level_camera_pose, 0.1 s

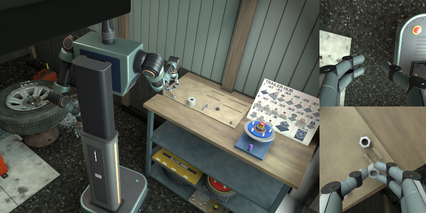R 153 1129 1662, 0 100 0, -95 0 -32, 11, tips 0 -15 145, 12 12 146, -12 13 146. L -510 1435 1419, -12 99 3, 88 12 -46, 30, tips 0 24 145, 12 -23 147, -12 -23 147. Base. Camera 2028, 4 62 79, 100 -6 0
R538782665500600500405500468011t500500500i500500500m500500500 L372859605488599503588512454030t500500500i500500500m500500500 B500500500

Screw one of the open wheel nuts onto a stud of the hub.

R549778657500600499404499471000t500507498i500494498m500495498
